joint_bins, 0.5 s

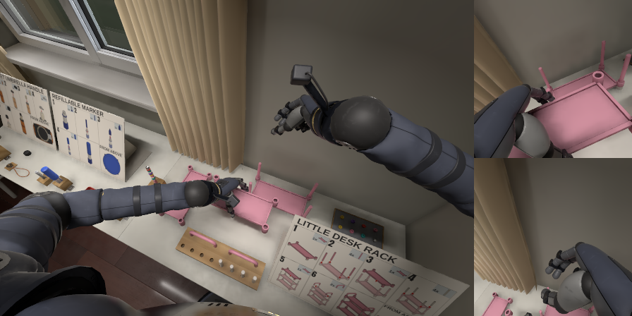R joints 62 35 -62 128 36 -85 106, 499 -20 487, 15 57 -81, 97 -26 0, 24, tips 15 27 124, 24 66 126, 7 66 125, -10 40 66, -22 39 60. L joints 33 41 -77 104 17 -40 71, 442 65 158, -8 -33 -94, -97 25 0, 89, tips 15 5 124, 24 -99 125, 6 -99 125, -10 -42 56, -21 -41 51. Torso joints 854. Base. Camera 123 13 846, 59 10 -80, 18 -98 0

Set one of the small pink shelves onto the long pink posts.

128 128 128 128 128 127 128 63 128 128 128 128 128 128 128 128 128 128 128 128 128 128 128 159 79 129 97 152 102 119 199 128 128 128 128 128 128 128 128 128 128 128 128 128 128 128 128 128 128 128
